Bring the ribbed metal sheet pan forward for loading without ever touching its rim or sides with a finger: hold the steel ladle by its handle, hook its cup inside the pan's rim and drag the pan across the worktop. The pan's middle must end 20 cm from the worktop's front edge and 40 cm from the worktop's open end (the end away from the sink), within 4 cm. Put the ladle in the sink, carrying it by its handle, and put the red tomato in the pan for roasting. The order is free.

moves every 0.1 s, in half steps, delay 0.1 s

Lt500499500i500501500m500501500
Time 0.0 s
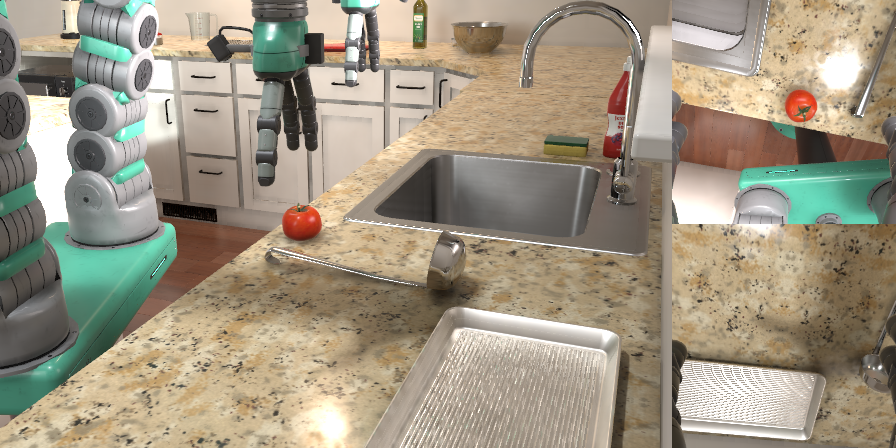C520 R483553454500600500521500598126t500425646i512574647m488574647e423468468 L507543548500600500479500402126t500575645i512426647m488426647e447470566

R497502497 L500506494502512499500t500494500i500506500m500506500
R494500489500504500500 L498514486503532497500t500488500i500512500m500512500
R490500482500506500500 L495524477504554494500t500489500i500512500m500512500
R486500477500508500500 L492530469506572492500t500491500i500511500m500511500
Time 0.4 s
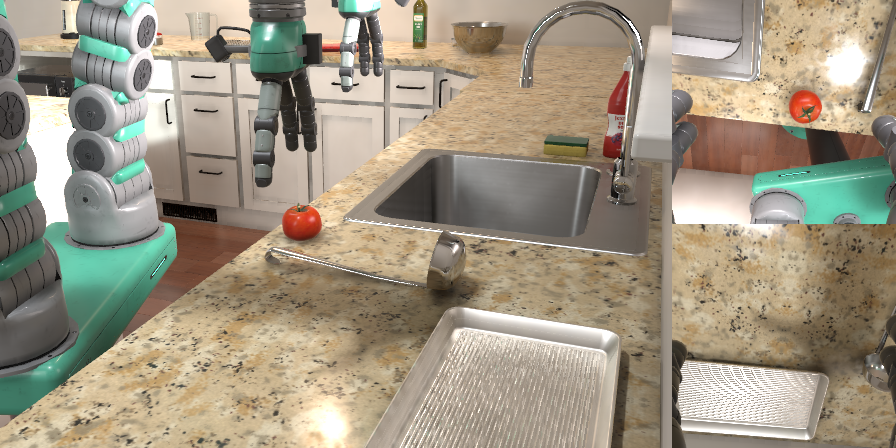C520 R482553453500600500523500597126t500425646i512574647m488574647e422468468 L507545546502600501464502407113t500566646i512435647m488435647e446470565

R485500471500510500500 L493534464506582487500t500493500i500511500m500511500
R483500466500510500500 L491534465505586488500t500494500i500511500m500511500
R479500461500512500500 L493532464502586487500t500494500i500511500m500511500
R475500455500514500500 L493534464500586487500t500493500i500511500m500511500
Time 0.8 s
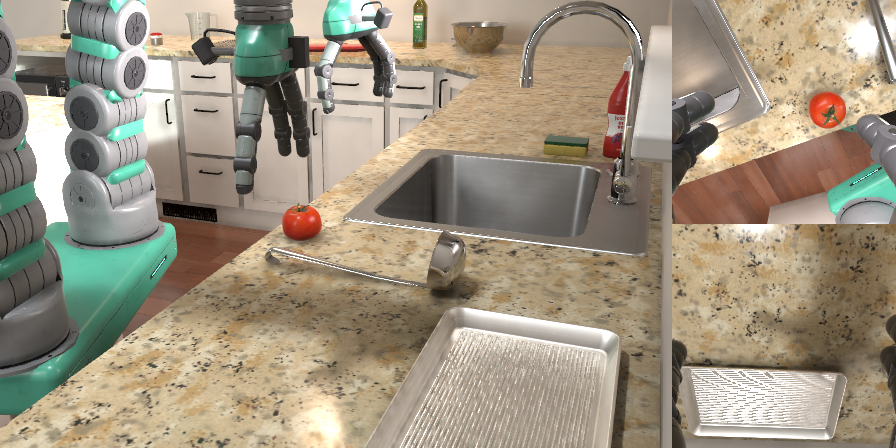C520 R479553447500600500529500596126t500425646i512574647m488574647e420468465 L505553539510599502418509443091t500557646i512449647m488449647e441471562

R474500452498516501500 L493534464498586486500t500493500i500511500m500511500
R473500450498516501500 L493536466494586487500t500492500i500505500m500505500
R473498448500516500500 L493534466492586488500t500491500i500505500m500505500e515518558
R473498448500516500500 L492536467493586490500t500491500e526526563
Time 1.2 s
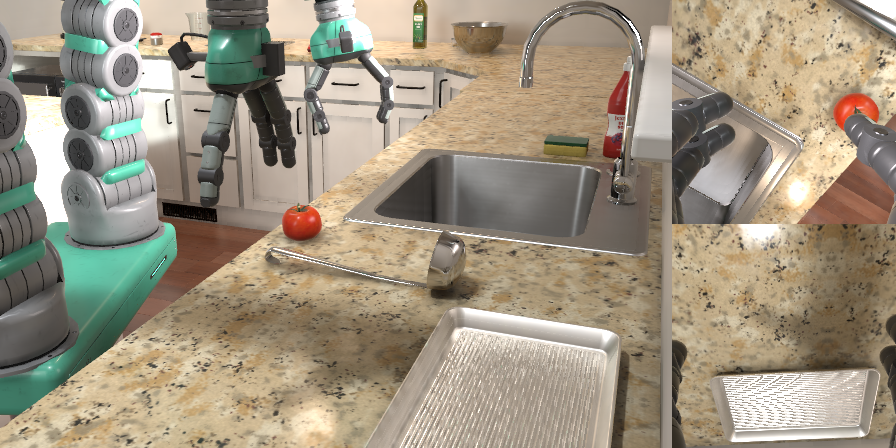C520 R473553436500600500540500592126t500425646i512574647m488574647e416468460 L504560531517598491402518501072t500548646i512459647m488459647e439473567

R473500448498518501500 L493536466491584490500t500502500i500501500m500501500
R473500450498518501500 L496534468489584493500t500493499i500509499m500509499
R473500450498516501500 L498534467487586494500t500498500i500501500m500501500
R473500450498516501500 L497536465488586495500t500496500
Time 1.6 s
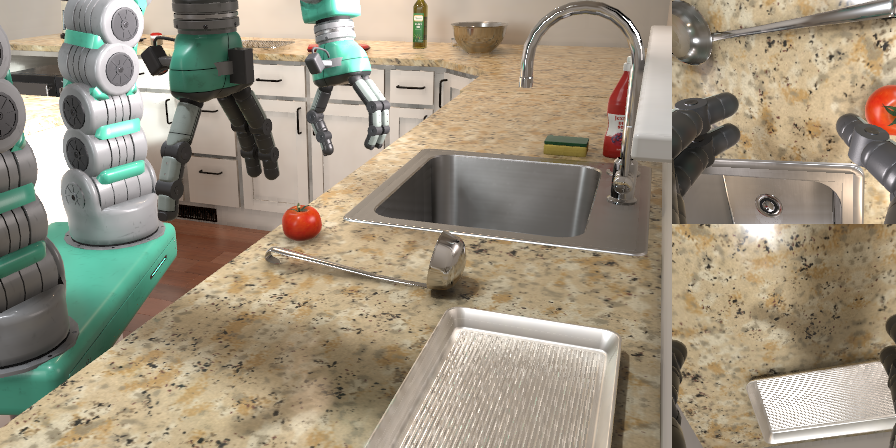C520 R467553425501600500551499586126t500425646i512574647m488574647e413468454 L503568524512596474422525557060t500542646i512465647m488465647e447480580

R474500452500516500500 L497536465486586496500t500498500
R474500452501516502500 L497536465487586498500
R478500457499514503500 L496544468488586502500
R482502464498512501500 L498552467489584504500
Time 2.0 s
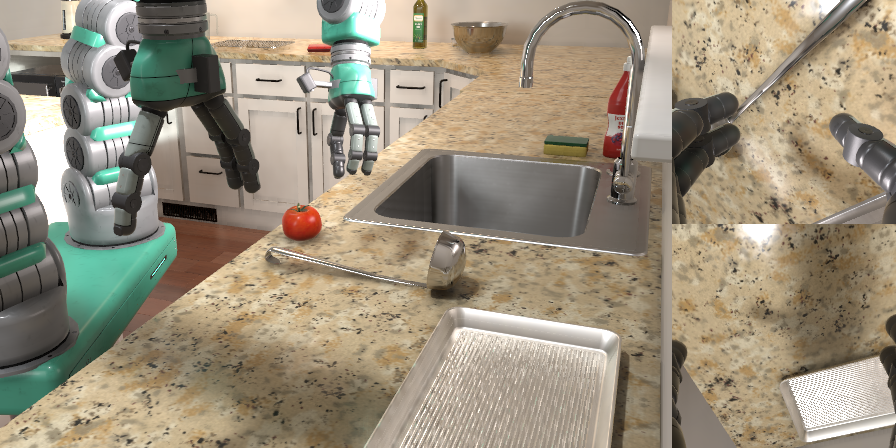C520 R462553415500600501561499579126t500425646i512574647m488574647e410468448 L501575516494593463470534589059t500539646i512462647m488462647e461492586

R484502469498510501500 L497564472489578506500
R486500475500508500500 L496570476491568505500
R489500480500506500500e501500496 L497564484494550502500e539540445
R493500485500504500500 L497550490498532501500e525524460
